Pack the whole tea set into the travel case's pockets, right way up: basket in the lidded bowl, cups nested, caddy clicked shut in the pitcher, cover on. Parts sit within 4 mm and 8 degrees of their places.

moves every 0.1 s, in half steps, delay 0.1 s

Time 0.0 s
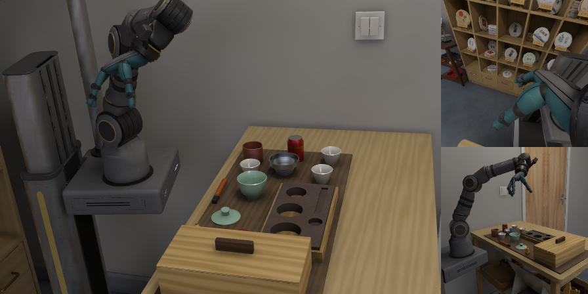C525 R436595514480583448409503541081t513490603i518589604m503590605e434585593

hold
B495499502
B482497505
B469494509
B465493510
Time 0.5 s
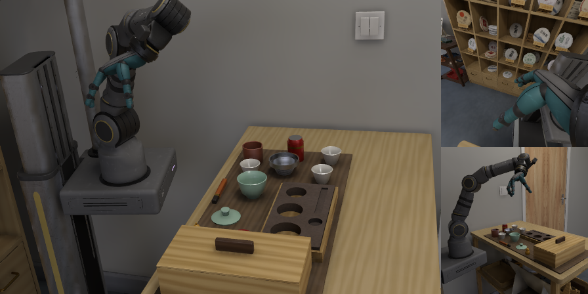C525 R433595514480583448408503540081t513490603i518589604m503590605e432585593

B471495509
R504500500
hold
hold
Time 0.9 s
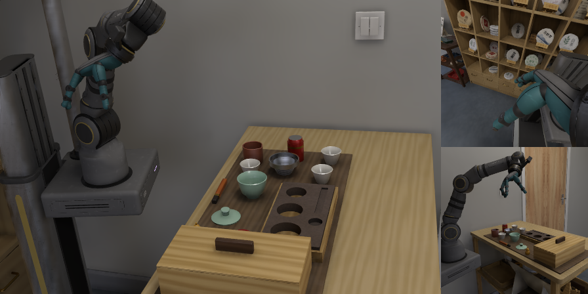C525 R424595514481583447408504538081t513490603i518589604m503590605e420585593

hold
hold
hold
hold
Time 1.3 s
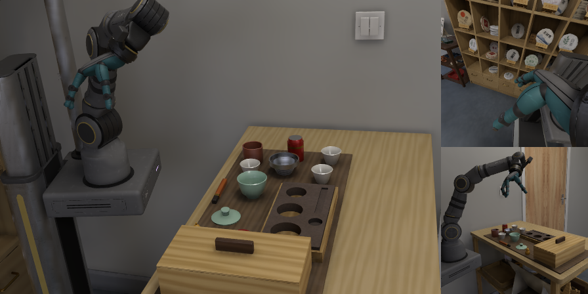C525 R425595514481583447408503538081t513490603i518589604m503590605e421585593

hold
Rt500497499i500504498m500501499
Rt500490495i500511494m500507496
Rt500484491i500514491m500514492
Rt499483488i500519487m500514491
Rt499488490i500513489m500515489
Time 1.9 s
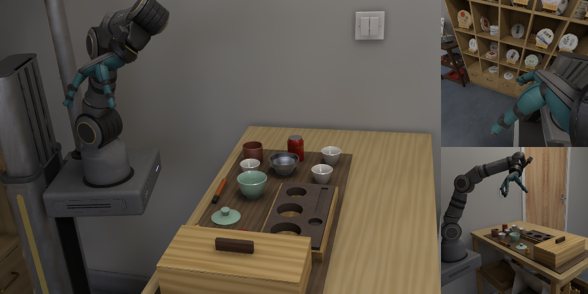C525 R425595514481583447408503538081t513481599i518597601m503596602e421585593

hold
Ri500503497
hold
R504500502t501502502i500497503m500497503
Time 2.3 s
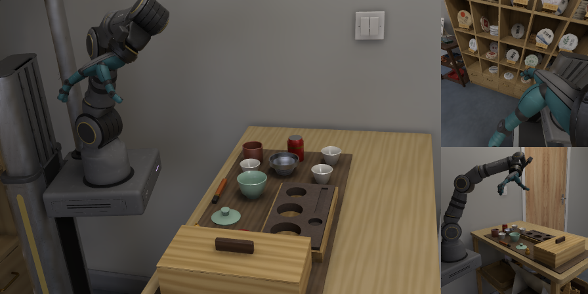C525 R425595514481583447408503538081t512469590i518610590m503611591e421585593

R513508510500492500500t501508506i500491507m500491507
R527518520501484503500t501511508i500487509m500488509
R543530533503472503500t500510507i500488508m500488508
R556540543505462504500i500495504m500494504
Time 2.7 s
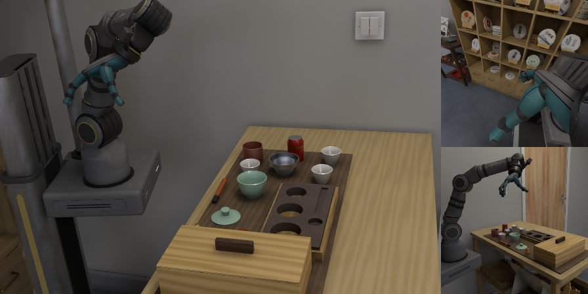C525 R427597516483583446406503534081t513477596i518600598m503601598e419584595

R563544547505456504500t500504503i500496503m500496503
R563544547506452507500t500503502i500499500m500499500
R562542545506450507500t500503501i500492503m500495502
R558540543506450507500t500495497i500499500m500499500
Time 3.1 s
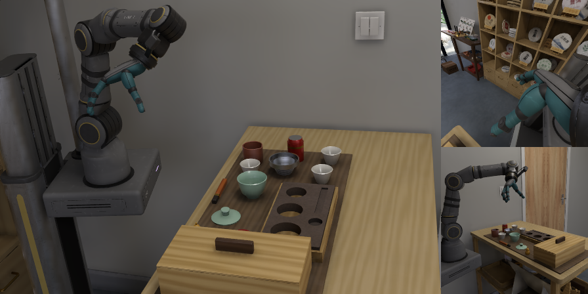C525 R437603523493584446401499511081t513483600i518595601m503596602e413581601

R557540541507450505500t500500499i500501500
R553538539507450505500t500510503i500495502m500497501
R552536537507450505500t500501500i500501499m500501500
R550536536506450507500t500502501i500498501m500499501
